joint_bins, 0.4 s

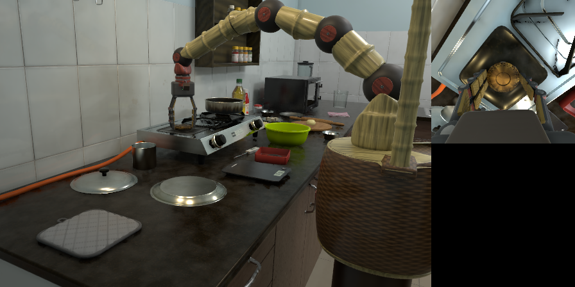R joints 7 49 14 53 0 64 38, 806 -96 130, -1 0 -100, -71 -70 0, 78. Torso joints 256. Base. Camera 7 1172 425, 44 -87 -25, -89 -46 2

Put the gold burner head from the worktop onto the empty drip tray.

128 128 128 128 128 128 128 178 128 128 128 128
